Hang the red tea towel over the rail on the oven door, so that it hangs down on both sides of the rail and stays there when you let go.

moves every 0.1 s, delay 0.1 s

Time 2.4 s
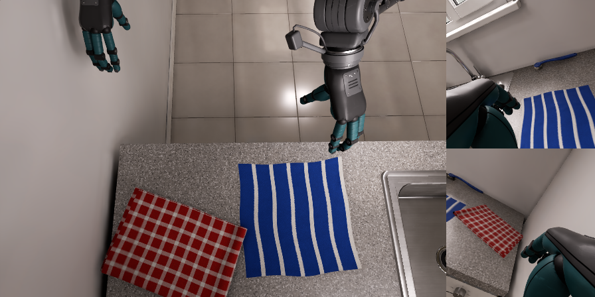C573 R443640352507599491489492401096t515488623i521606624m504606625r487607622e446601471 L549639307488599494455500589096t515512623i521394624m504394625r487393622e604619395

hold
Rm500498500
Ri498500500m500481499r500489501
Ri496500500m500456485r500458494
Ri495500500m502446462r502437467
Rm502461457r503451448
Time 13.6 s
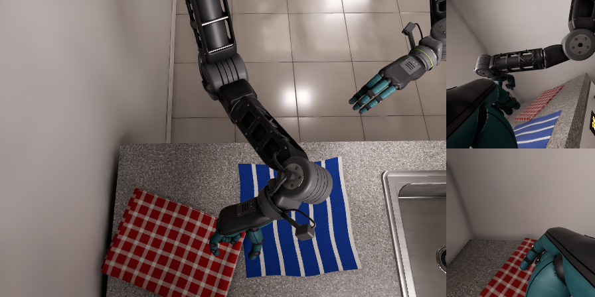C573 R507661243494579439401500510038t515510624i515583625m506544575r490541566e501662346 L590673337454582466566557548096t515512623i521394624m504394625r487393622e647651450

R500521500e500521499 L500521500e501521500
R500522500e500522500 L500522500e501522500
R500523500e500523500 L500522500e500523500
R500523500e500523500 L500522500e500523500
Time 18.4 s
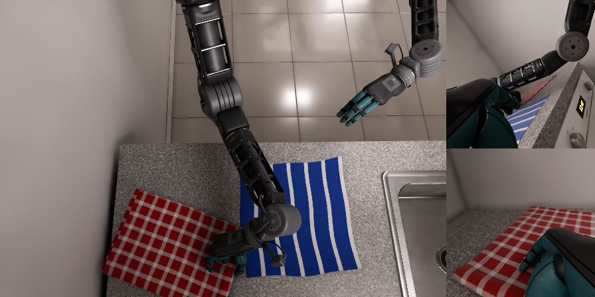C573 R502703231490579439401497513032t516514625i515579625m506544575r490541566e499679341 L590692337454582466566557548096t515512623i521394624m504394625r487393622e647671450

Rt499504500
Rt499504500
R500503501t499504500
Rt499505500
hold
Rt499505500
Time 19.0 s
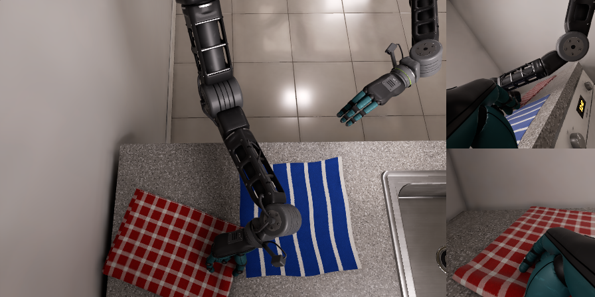C573 R503703231490578439401497513027t516520625i515579625m506544575r490541566e499679341 L590692337454582466566557548096t515512623i521394624m504394625r487393622e647671450

R500504501t499505500
Rt499505500
Rt499506499
R499503501
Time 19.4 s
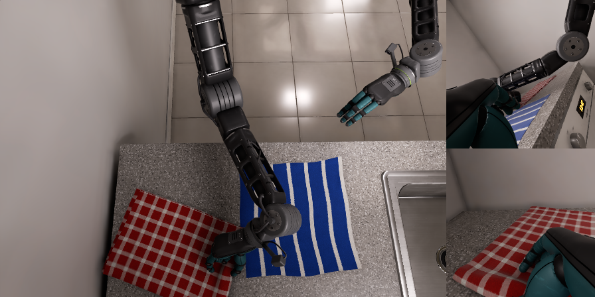C573 R503703231490578439401497513023t517524625i515580625m506544575r490541566e499679341 L590692337454582466566557548096t515512623i521394624m504394625r487393622e647671450

Rt499505500
hold
R500504501t499504500
Rt499505499
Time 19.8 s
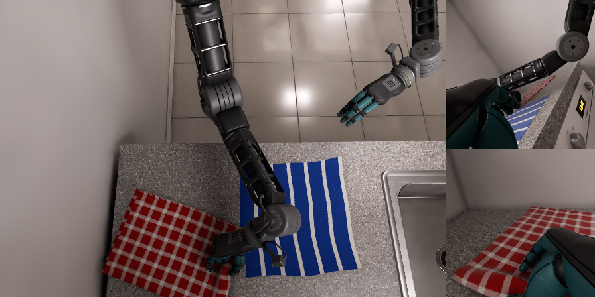C573 R503703231490578439401497513018t516529625i515580625m506544575r490541566e499679341 L590692337454582466566557548096t515512623i521394624m504394625r487393622e647671450

R500503501t499506499
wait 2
R499504501t499503500
Rt499503500
Rt499504500
R500503501t499505500
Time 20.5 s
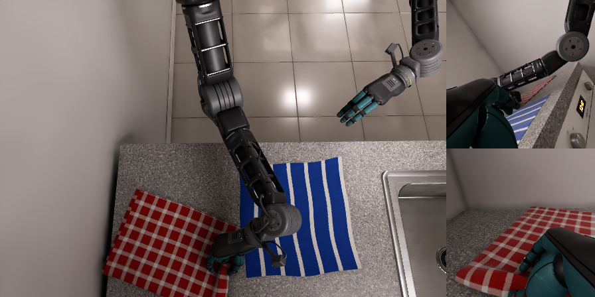C573 R503703231490578439401497513013t516534625i515580625m506544575r490541566e499679341 L590692337454582466566557548096t515512623i521394624m504394625r487393622e647671450

Rt499505499
Rt499506499
R499504501t499506499
hold
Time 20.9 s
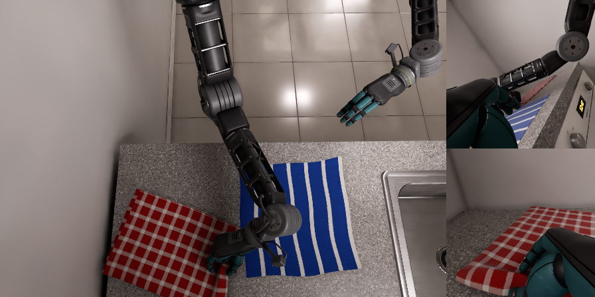C573 R503703231490578439401497513010t516537625i515580626m506544575r490541566e499679341 L590692337454582466566557548096t515512623i521394624m504394625r487393622e647671450

Rt499505500
R500503501t499506500
Rt499506499
Rt499506499
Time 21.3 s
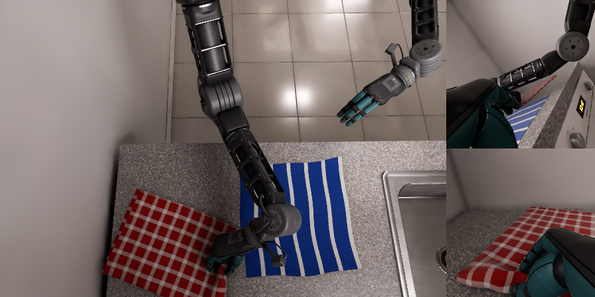C573 R503703231490578439401497513006t517541626i515580626m506544575r490541566e499679341 L590692337454582466566557548096t515512623i521394624m504394625r487393622e647671450

Rt499503498i500497500m500500499
Rt500508496i501490499m500500497r500500498
Rt500514494i501484498r500500497
Rt500514494i501483497m500500497r500500497
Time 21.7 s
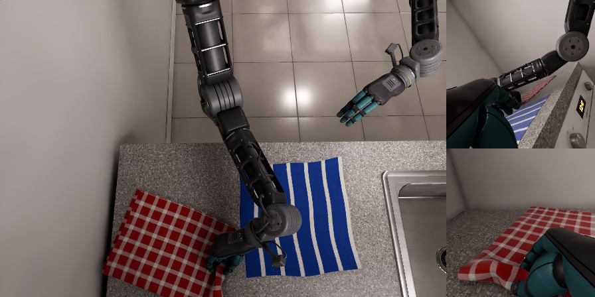C573 R503703231490579439401497513000t516546624i516579625m506544573r490541566e499679341 L590692337454582466566557548096t515512623i521394624m504394625r487393622e647671450

Rt500511496i501487498m500500497r500500497
R500503501t500508497i501490498m500500497r500500497
Rm500500497r500500497
Rt500509497m500500497r500500497
